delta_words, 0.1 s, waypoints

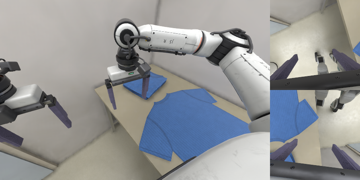R -22 322 290, 0 100 0, -91 0 -42, 128. L -296 320 150, 0 100 0, 91 0 42, 128. Base. Head -25 42. Camera 1378, 0 67 74, 100 0 0

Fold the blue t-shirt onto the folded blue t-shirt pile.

R away 1 tipaway 0 L right 1 tipaway 0 B500500463 E502500
